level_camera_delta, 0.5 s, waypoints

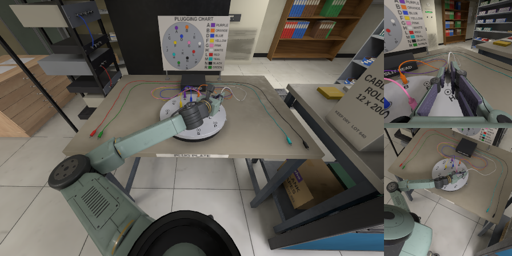R 126 362 563, 53 21 82, 84 2 -54, 11. Base. Camera 1302, 0 71 70, 100 0 0

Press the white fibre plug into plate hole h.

R499511501500500500489
